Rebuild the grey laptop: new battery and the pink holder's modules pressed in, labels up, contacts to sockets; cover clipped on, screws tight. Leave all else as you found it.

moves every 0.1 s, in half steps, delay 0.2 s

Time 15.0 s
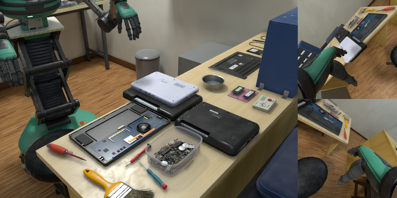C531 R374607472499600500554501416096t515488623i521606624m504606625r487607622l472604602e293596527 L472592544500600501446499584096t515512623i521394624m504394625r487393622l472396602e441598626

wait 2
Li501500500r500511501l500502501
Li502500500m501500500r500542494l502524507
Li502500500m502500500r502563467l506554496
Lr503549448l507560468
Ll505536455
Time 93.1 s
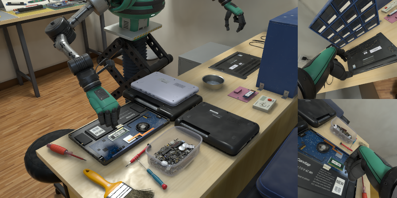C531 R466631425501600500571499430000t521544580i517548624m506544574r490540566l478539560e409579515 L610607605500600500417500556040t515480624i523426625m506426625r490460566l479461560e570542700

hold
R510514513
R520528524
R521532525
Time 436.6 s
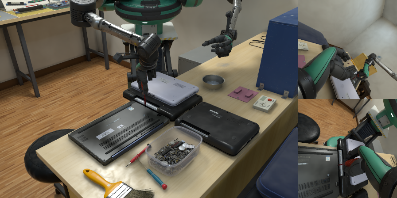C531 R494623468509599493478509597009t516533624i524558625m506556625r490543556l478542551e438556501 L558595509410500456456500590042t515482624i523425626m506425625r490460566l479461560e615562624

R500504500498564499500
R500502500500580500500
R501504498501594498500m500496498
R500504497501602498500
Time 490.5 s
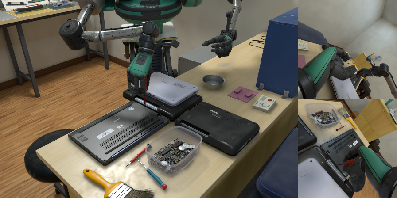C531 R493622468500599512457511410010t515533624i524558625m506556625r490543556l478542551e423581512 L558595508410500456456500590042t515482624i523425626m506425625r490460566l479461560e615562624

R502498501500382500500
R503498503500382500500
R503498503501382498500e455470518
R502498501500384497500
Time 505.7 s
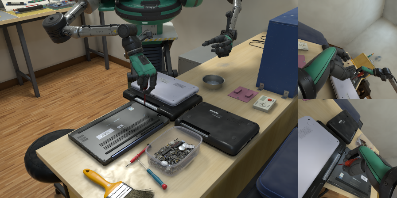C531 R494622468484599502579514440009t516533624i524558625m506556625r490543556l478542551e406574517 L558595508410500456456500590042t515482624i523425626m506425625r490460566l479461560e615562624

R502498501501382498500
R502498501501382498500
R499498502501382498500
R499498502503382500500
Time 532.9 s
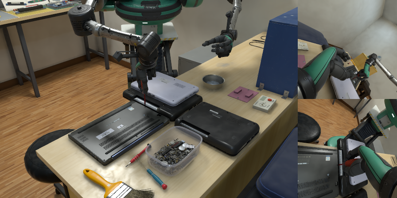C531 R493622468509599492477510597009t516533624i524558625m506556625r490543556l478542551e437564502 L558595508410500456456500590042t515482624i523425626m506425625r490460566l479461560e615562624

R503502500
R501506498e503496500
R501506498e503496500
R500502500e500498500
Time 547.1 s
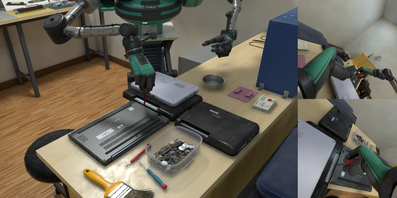C531 R493622468486599504567512427009t515533624i524559626m505556624r490543556l478542551e406576518 L558594508410500456456500590042t515482624i523425626m506425625r490460566l479461560e615562624

R500498500501390498500
R501498498501388498500
R503498500501386498500e549492468
R502498501501384498500
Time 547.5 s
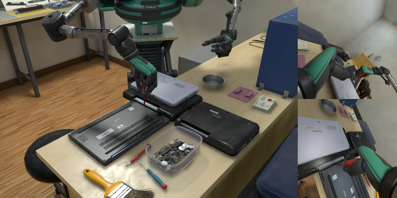C531 R493622468488599493599512498009t515533624i524559626m505556624r490543556l478542551e406573517 L558594509410500456456500590042t515482624i523425626m506425625r490460566l479461560e615562624

R500498503501384498500
R500500503503384500500
R499500502502384501500
R499500502502384501500e581474470
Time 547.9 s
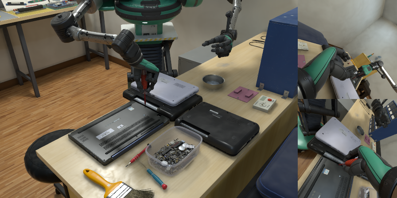C531 R494622468498599487568510572009t515533624i524559626m505556624r490543556l478542551e418572510 L558595508410500456456500590042t515482624i523425626m506425625r490460566l479461560e615562624

R499500502500384503500m501497499e575462473
R497498500500402503500e558454480
R497498500500444503500
hold
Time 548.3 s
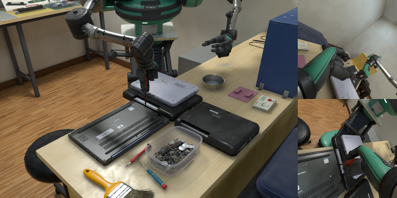C531 R494622468508599490493510599010t515533624i524559626m506557625r490543556l478542551e434567504 L558594508410500456456500590042t515482624i523425626m506425625r490460566l479461560e615562624

R500500500
hold
R500500500500500500500
R499504502
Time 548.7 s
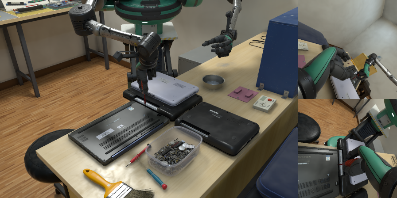C531 R494622468509599492478510597010t515533624i524559626m506557625r490543556l478542551e438564502 L558595508410500456456500590042t515482624i523425626m506425625r490460566l479461560e615562624

R497506500
hold
hold
hold
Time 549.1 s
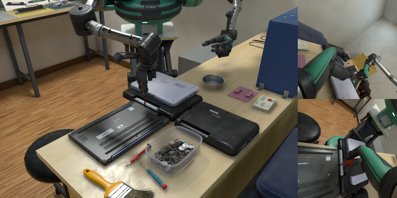C531 R494623468509599492477510597010t515533624i524559626m506557625r490543556l478542551e438564502 L558594509410500456456500590042t515482624i523425626m506425625r490460566l479461560e615562624

R500502500500512500500
R500502500500528500500
R500504500500546500500
R501504498500560500500
R500504500500576500500
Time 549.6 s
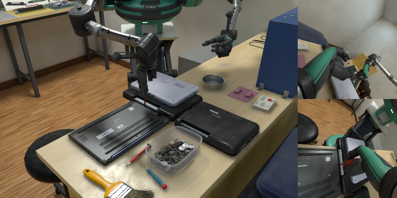C531 R493623468508599491487510599010t515533624i524559626m506557625r490543556l478542551e436565503 L558595509410500456456500590042t515482624i523425626m506425625r490460566l479461560e615562624

R500504500498592499500
R500504500498598499500
R498504499501594498500
R498504499501580498500
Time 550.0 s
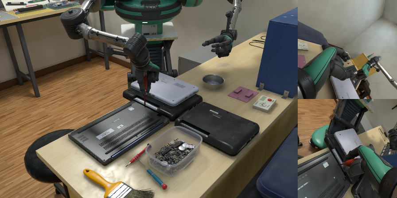C531 R494623468502599488539511592010t515533624i524559626m506557625r490543556l478542551e427568506 L558595509410500456456500590042t515482624i523425626m506425625r490460566l479461560e615562624

R500504500501564498500
R499504502498540499500
hold
hold
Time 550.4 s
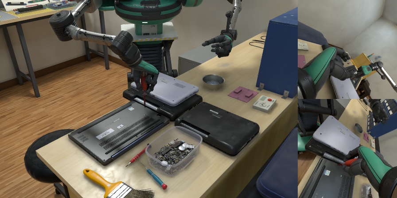C531 R493623468495599489583510555010t515533624i524559626m506557625r490543556l478542551e415571511 L558595509410500456456500590042t515482624i523425626m506425625r490460566l479461560e615562624

hold
R500504500502506501500
R500504500502522501500
R500504500500538500500t503516495i498489496m499495499
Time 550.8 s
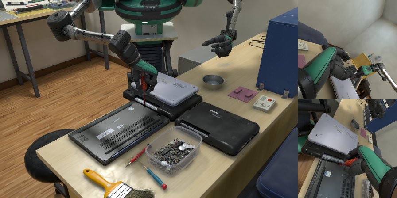C531 R493623468495599488587510549010t515533624i524559626m506557625r490543556l478542551e413571512 L558595509410500456456500590042t515482624i523425626m506425625r490460566l479461560e615562624

R499504502500554500500
R499506502500570500500
R500506500500584500500
R500506500500592500500
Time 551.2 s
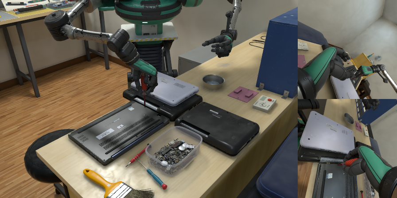C531 R493623468492599490596510526009t516533624i524559626m506556625r490543556l478542551e409572514 L558594509410500456456500590042t515482624i523425626m506425625r490460566l479461560e615562624

R500506500500592500500
R500504500500586500500
R502506501500574500500
R502506501500554500500
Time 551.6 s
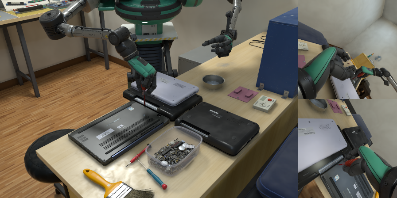C531 R493623468488599497593510464009t516533624i524559626m505556625r490543556l478542551e403572518 L558594509410500456456500590042t515482624i523425626m506425625r490460566l479461560e615562624

R500506503502528501500
Rt502516494i498490496m501498498
hold
hold
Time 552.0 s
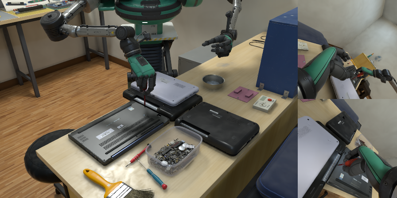C531 R493623468488599502572510431009t516533624i524558625m505556625r490543556l478542551e404573518 L558594509410500456456500590042t515482624i523425626m506425625r490460566l479461560e615562624

R499504502500504500500
R500504503500518500500
R502506501502534501500
R502506501502550501500
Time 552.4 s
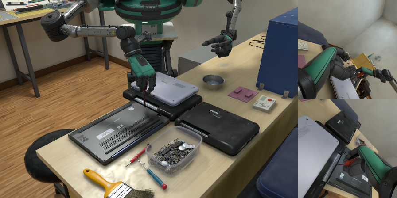C531 R493623468488599502570510430010t515533624i524558625m506557625r490543556l478542551e404574518 L558594509410500456456500590042t515482624i523425626m506425625r490460566l479461560e615562624

R500506500502564501500
R500506500500580500500
R500504500500592500500
R500504500500594500500
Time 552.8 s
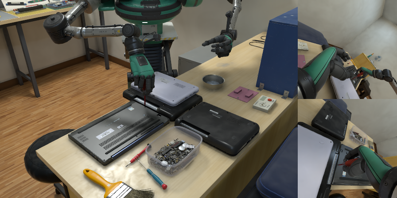C531 R493623468489599506543510410010t515533624i524558625m506557624r490543556l478542551e408576517 L558594509410500456456500590042t515482624i523425626m506425625r490460566l479461560e615562624

R500506500502584501500
R500506500502568501500
R499504502500550500500
R500504503499526502500
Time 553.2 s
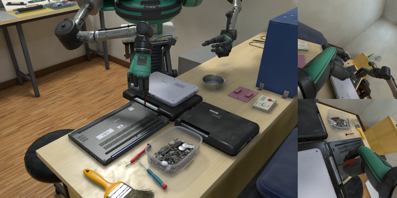C531 R493623468495599512481510402010t515533624i524558625m506557624r490543556l478542551e420582514 L558594509410500456456500590042t515482624i523425626m506425625r490460566l479461560e615562624

hold
R500504500502502501500
hold
hold
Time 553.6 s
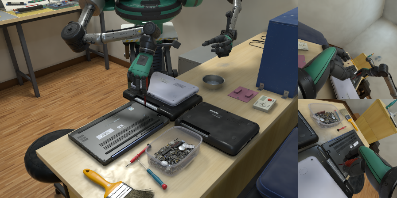C531 R493623468497599512459510409010t515533624i524558625m506557624r490543556l478542551e425584513 L558594509410500456456500590042t515482624i523425626m506425625r490460566l479461560e615562624

R502496501
R502490501500492500500
R502490501500452500500
R499496502501410498500e429474512
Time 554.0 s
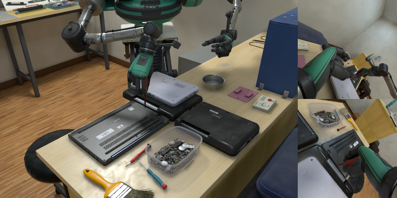C531 R493623468497599513459510409010t515533624i524558625m506557625r490543556l478542551e425584513 L558595509410500456456500590042t515482624i523425626m506425625r490460566l479461560e615562624

R497498503501388498500
R499498504500384497500
R500498503500384497500
R502498501500384497500e452468515
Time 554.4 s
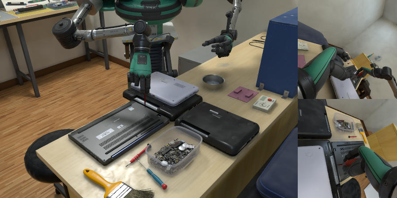C531 R493622468491599510511511401010t515533624i524558625m506557625r490543556l478542551e414580515 L558595509410500456456500590042t515482624i523425626m506425625r490460566l479461560e615562624

R500498500503386497500
R500496500503388497500
R500498500503388497500
R500498500503388497500
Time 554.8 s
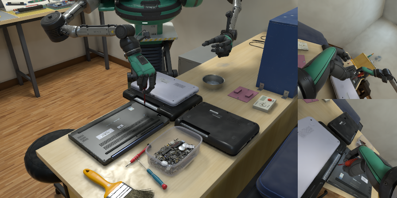C531 R493622468486599502581512442010t515533624i524558625m506557625r490543556l478542551e404574518 L558594509410500456456500590042t515482624i523425626m506425625r490460566l479461560e615562624

R501498498501388498500
R501496498501386498500
R502498501501382498500
R502498501503382500500
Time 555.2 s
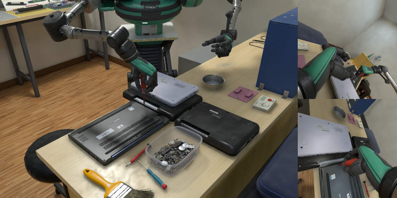C531 R493622468489599493598512518010t515533624i524558625m506557625r490543556l478542551e409573514 L558594508410500456456500590042t515482624i523425626m506425625r490460566l479461560e615562624

R500500503502384501500e584478463
R500500503500384503500t503516495m499496499
R499500502500384503500e578470473
R500500503500386503500e569450476
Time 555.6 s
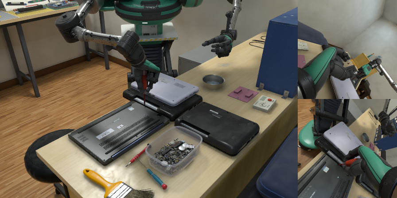C531 R494622468499599489551511585010t515533624i524558625m506557625r490543556l478542551e425571507 L558595508410500456456500590042t515482624i523425626m506425625r490460566l479461560e615562624

R499498502500420503500e542450483
R497496500500466503500
hold
hold
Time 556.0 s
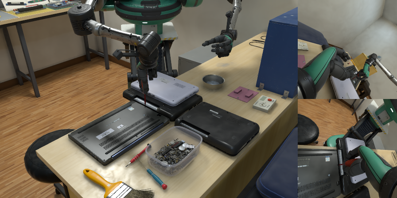C531 R494622468506599490479511597009t516533624i524558625m505556625r490543556l478542551e437562502 L558594508410500456456500590042t515482624i523425626m506425625r490460566l479461560e615562624

R500500500
hold
hold
R503500500
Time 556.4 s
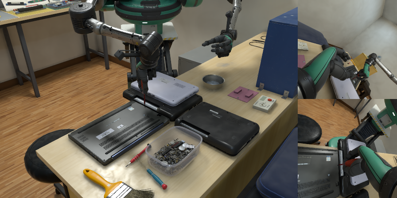C531 R494622468506599491477510597009t516533624i524558625m505556625r490543556l478542551e438562502 L558595508410500456456500590042t515482624i523425626m506425625r490460566l479461560e615562624

R503502500
R503506500
hold
R500502500
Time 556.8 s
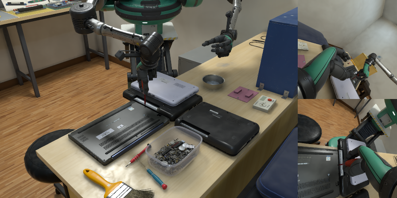C531 R494622468506599491477510597009t516533624i524558625m505556625r490543556l478542551e439562502 L558595508410500456456500590042t515482624i523425626m506425625r490460566l479461560e615562624

hold
hold
hold
R497500500
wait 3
